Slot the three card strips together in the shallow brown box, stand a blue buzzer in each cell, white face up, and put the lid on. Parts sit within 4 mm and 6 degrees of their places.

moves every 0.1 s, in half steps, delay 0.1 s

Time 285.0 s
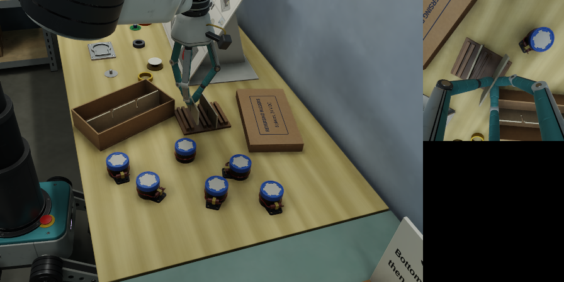C541 R495642440501600500405501469000t500494699i505504699m496504699e465549359

R415454514500466500500e495478482
R383474520500454500500i480484489m520483488e494486485
R373490521500450500500
R377500521500452500500
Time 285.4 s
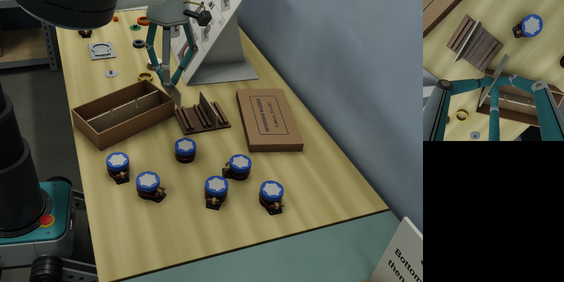C541 R481635442501600501413501451000t500494699i505504699m496504699e464545356

R401508515501462502500
R433516511501474502500
R465518507
R484514504
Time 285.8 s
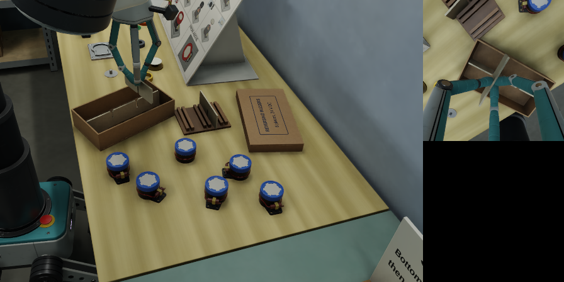C541 R466637444501600501425501433000t500494699i505504699m496504699e464547356

Ri481483490m519482489
R496500502
hold
hold
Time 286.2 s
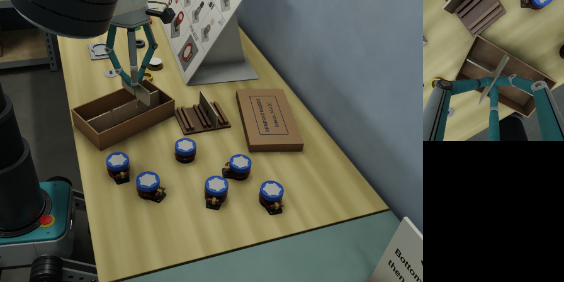C541 R464638444500600501426501433000t500493699i505503699m496504699e464548357

hold
hold
R499498503
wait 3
R499504503
R499510503497502499500i482483489m518482489
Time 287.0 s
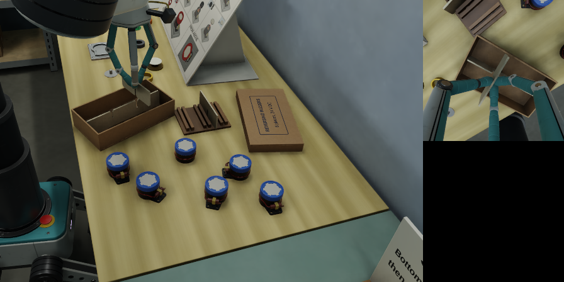C541 R465638445500600502426501433000t500493699i505503699m496504699e464548357

R499516503
R499516503
R498510501
hold
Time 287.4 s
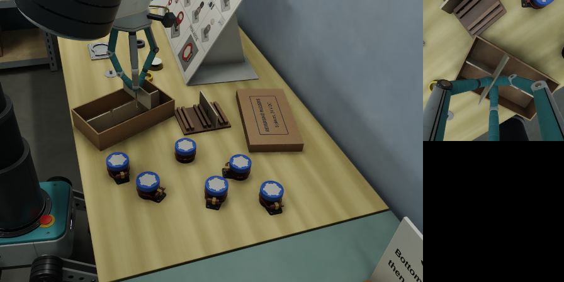C541 R465641445500600500425500433000t500493699i505503699m496503699e464549358

hold
Rt500521491i483483490m518481489
hold
hold
R496500502
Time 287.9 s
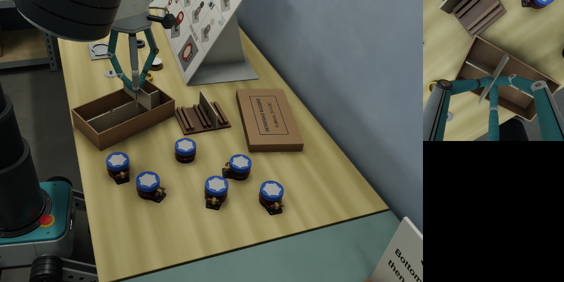C541 R465641445500600500425501434000t500493699i505503699m496503699e464549358

R496502502503502501500
R496508502
R497514499
R496520500i484483490m517482489
R496522502
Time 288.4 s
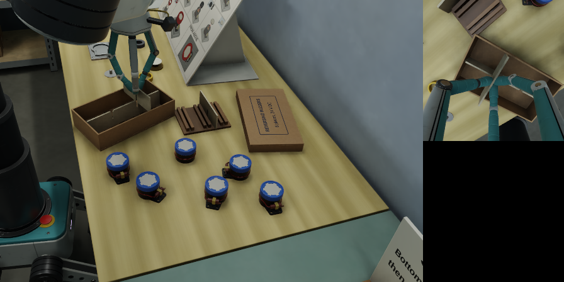C541 R465643445500600502425501434000t500493699i505503699m496503699e463550357

R496524502
R499522503
R498516501
Rm516482490
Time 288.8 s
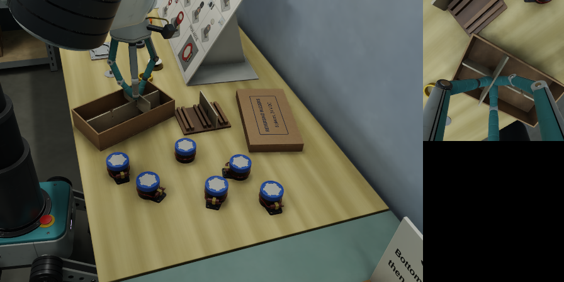C541 R465646445500600502425501434000t500493699i505503699m496503699e463552358

hold
hold
hold
R496498502t500517494i488488494m513487493
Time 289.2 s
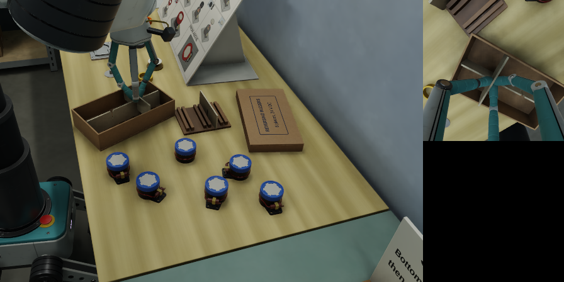C541 R465647445500600502425501434000t500493699i505503699m496503699e463553358

R496496502t500506498i496496498m504495498
Rt500499500i501500500m499500500
Rt500499500i501500500m499500500
Rt500499500i501501500m498501500
Rt500499500i502501500
R499498503t500495500i505503500m494503500
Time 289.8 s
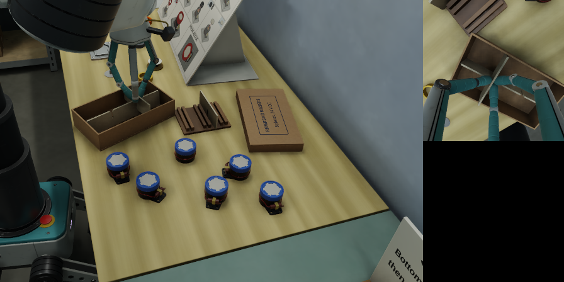C541 R464647445500600502425501434004t500490700i506504699m494504699e463553358

R499496503t500493499i507503500m493503500
R499490503t500496499
R498482501
R498474501t500501500
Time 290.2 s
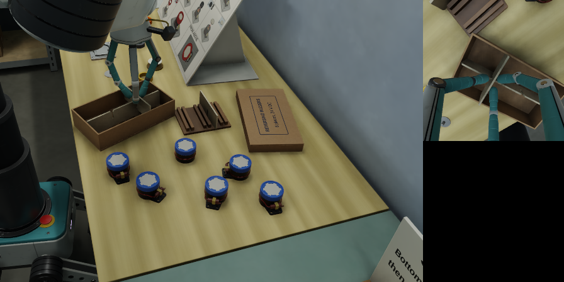C541 R465647445500600502425501434016t500484699i512507699m488507699e463552358

R498474501501500497500
R498480501503498494500
R497490499508498489500
R497496499509498486500e487490471
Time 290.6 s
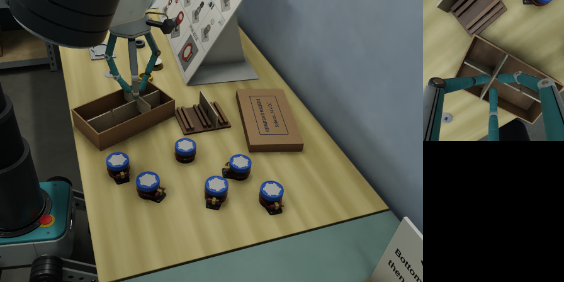C541 R465643445501600502425502434018t500485699i513507699m487508699e463551357

R496498500510498485500
R496498500508498489500
R496500502505500493500
R498500501503500496500
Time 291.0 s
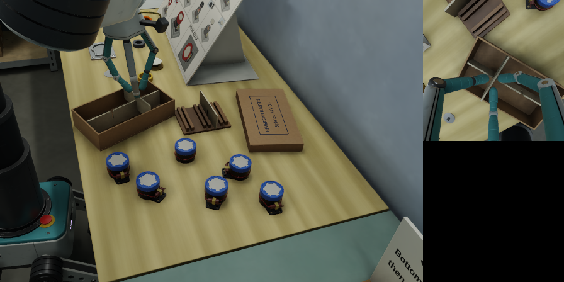C541 R465643445509599508426512433018t500485699i513507699m487508699e461550353

hold
hold
hold
R501496506
R506496511
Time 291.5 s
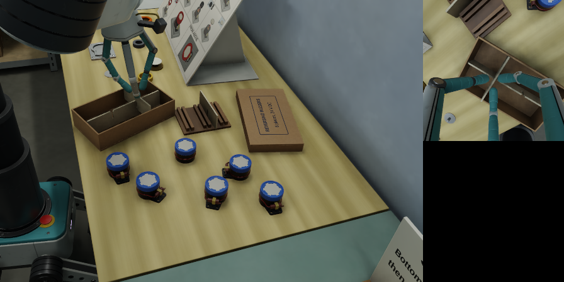C541 R465643445510599509427514434018t500485699i513507699m487508699e460550352

R507500512
R505506509
R502512504
R499516503
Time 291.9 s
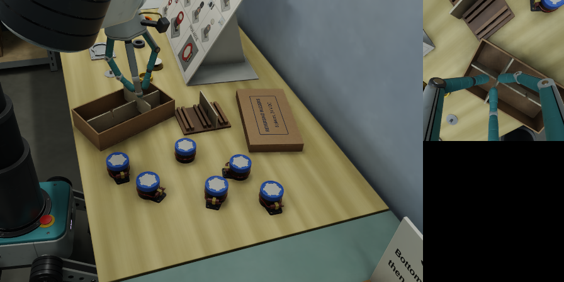C541 R467644446510599509426514434018t500485699i513507699m487507699e461550354

R499520503
R499522503i500501501
R499522503
R499520503
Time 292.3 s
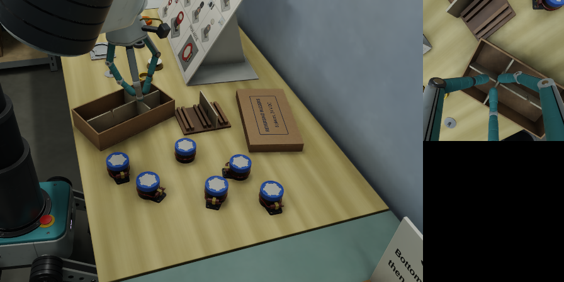C541 R467647446510599509427514434018t500485699i513508699m487507699e461552354

R499514503
R499514503m499501501
hold
Ri500501502m499501502
hold
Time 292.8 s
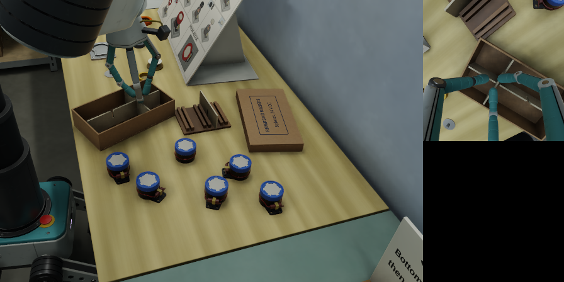C541 R467647446510599509427514433017t500485699i513507698m487507698e461552354

hold
R499500503m499502502
R501486502i500502503m499502503
R512468501500504500500
R528452501499508503500m499501501
R564456500496518505500i500499499m500499499
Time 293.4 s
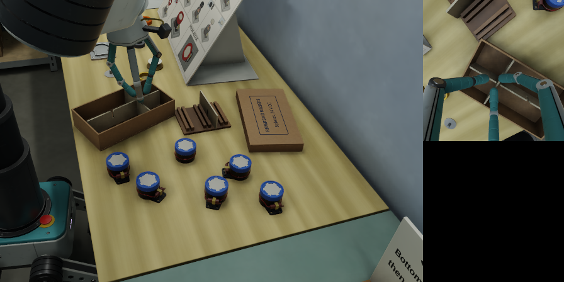C541 R468646446510599509426513434020t500485699i514509701m486509701e461552354

R599470499495526507500i500499498m501499498e518474517
R626484498492534511500i500499498
R637490497492536511500
R631494498492534511500
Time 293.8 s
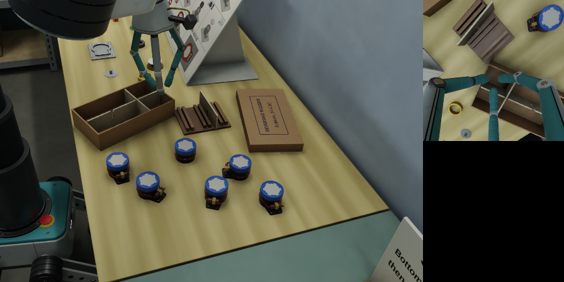C541 R482640446507600505418508444018t500485699i513508700m487508700e464548357

R617500498494530510500
R583510498497522506500
R549516498
R520514498500506500500
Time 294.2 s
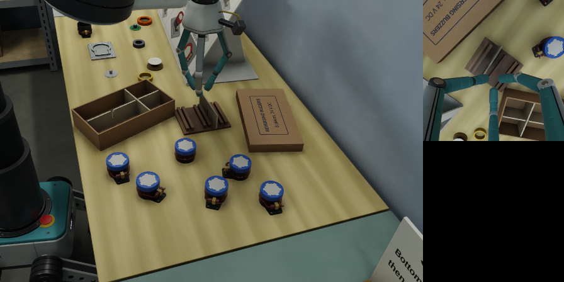C541 R502640445500600500408500460018t500485699i513508699m487508699e468548365

R504506500499502498500
hold
hold
hold
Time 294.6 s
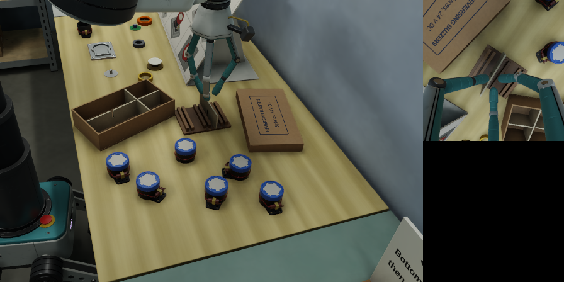C541 R505642444500600500407500462018t500485699i513508699m487508699e469549366

hold
hold
R499506503
R499514503
R497526504
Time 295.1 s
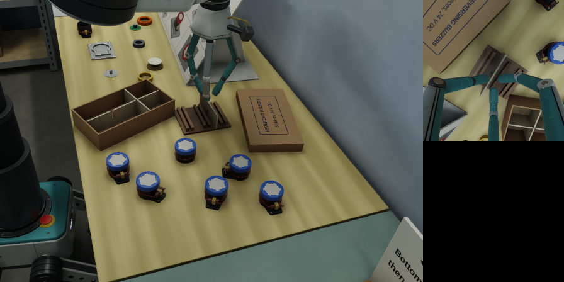C541 R505643444500600500407500462018t500485699i513508699m487508699e469549366

R496534502
R496532502
R498526501
hold
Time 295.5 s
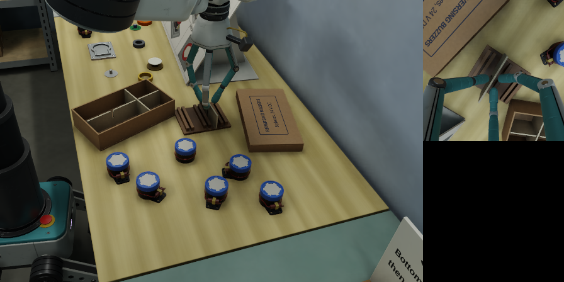C541 R505648445500600500407500462018t500485699i513508699m487508699e468551367

hold
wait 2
Rt500504500i496498500m504497500
hold
Rt500504500i496497500m504497500
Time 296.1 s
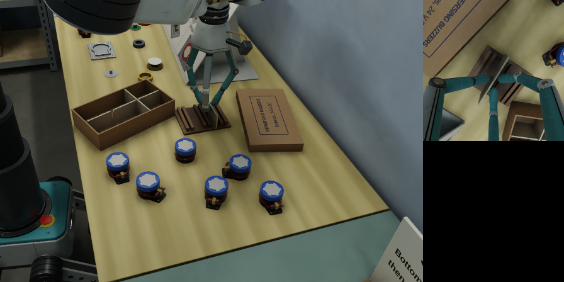C541 R505650445500600500407500462016t500486699i513508699m488507699e468552368

Rt500504500i496497500m504498500
Rt500504500i496497500m504498500
Rt500504500i496498500m504498500
Rt500499500i495497500m501499500
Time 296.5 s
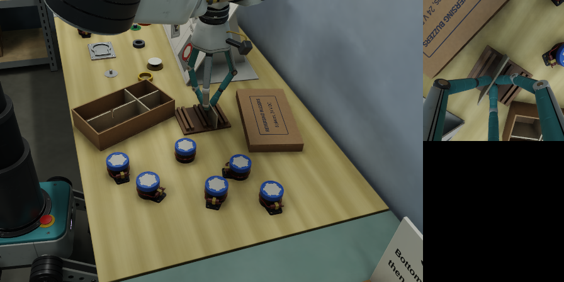C541 R505650445500600500407500462005t500491700i507504700m493504700e468552368

hold
Rt500508497i492495496m509494496
Rt500516494i484490491m518490491
Rt500521492i477486487m525486487
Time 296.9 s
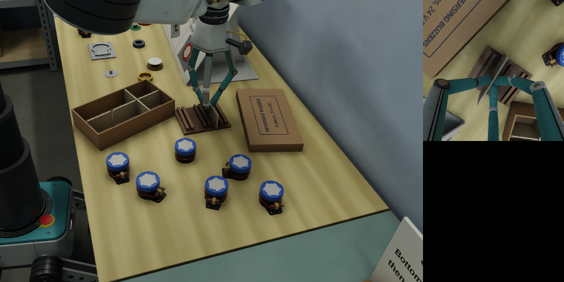C541 R505650445500600500407500462001t500491699i504503700m494503699e468552368

Rm523486488
R496492502t500518493
R496480502
R498458501
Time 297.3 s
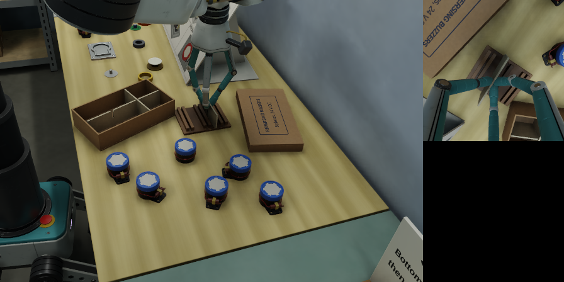C541 R505649445500600500407500462000t500493699i504503699m496503699e468552368

R498436501i478487488
R484426500500498500500
R458430493500492500500
R422450485500486500500
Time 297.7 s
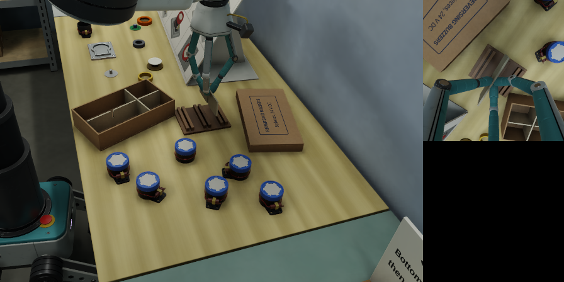C541 R504640444500600500408500462000t500493699i504503699m496503699e468548366

R393470478500480500500t500518493e475482445
R373488475500476500500e471490445
R364496476499474503500e469496446
R363498474499474503500e468498449
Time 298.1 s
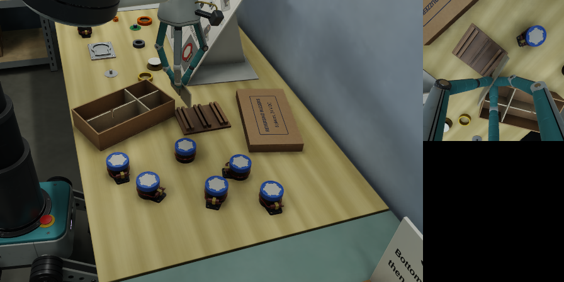C541 R489635441501600500412501453000t500493699i504503699m496503699e465545357

R363500474499474503500
R369500475500476500500
R377502478500476500500
R402508482500482500500
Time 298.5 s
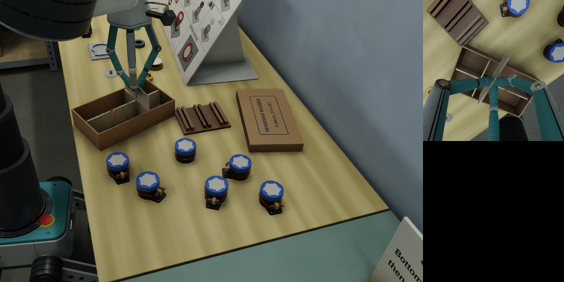C541 R464635436501600501421501438000t500493699i504503699m496503699e460545350

R435516489499488503500
R466518496499494503500
R486512499
hold
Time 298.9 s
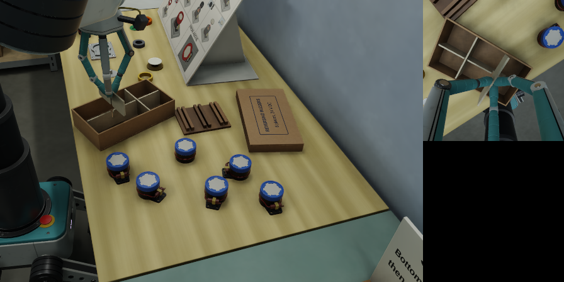C541 R453638434500600501426501433000t500493699i504503699m496503699e457547347

R496500502
hold
hold
R499504503500498500500
R501510502498498501500
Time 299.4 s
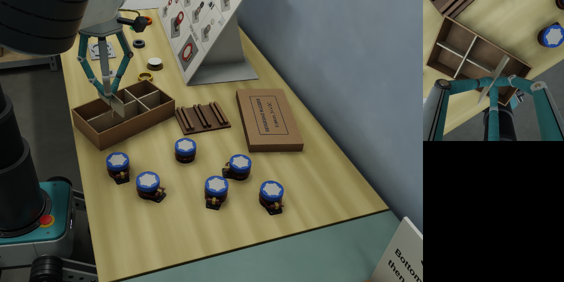C541 R453638434500600501426500433000t500493699i504503699m496503699e457548347

R501516502
R501516502
R499510503500500500500
hold
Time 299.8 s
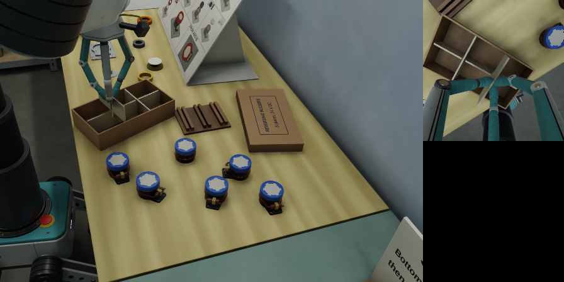C541 R453641434499600500427499432000t500493699i504503699m496503699e457549348

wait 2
R498500501
R496504502
R496510502
R497516504
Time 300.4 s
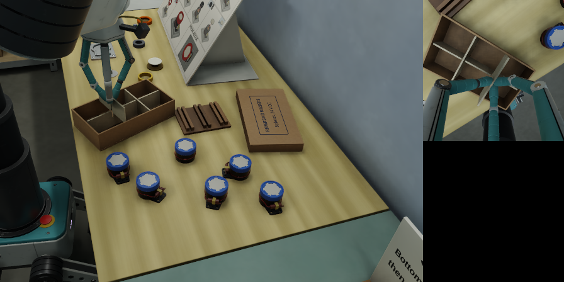C541 R453642434499600500427500432000t500493699i504503699m496503699e457549348

R499520503
R498522501e497502495
R498522501
R498520501
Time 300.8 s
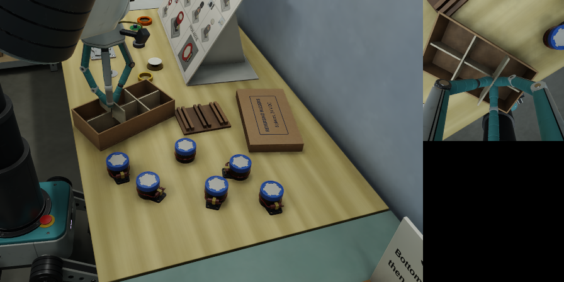C541 R453645434499600500427500432000t500493699i503503699m496503699e457550348

hold
R496508502
hold
hold
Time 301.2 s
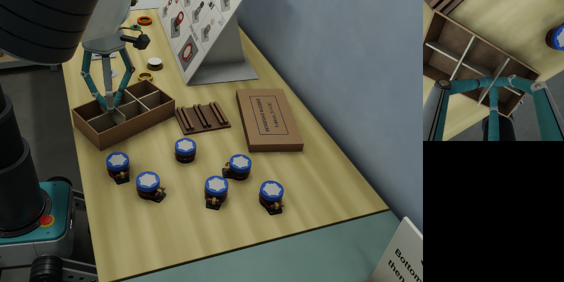C541 R453647434499600500427500432000t500493699i503503699m496503699e457551349

hold
R498498501
hold
Rt500509497i489493495m512493495
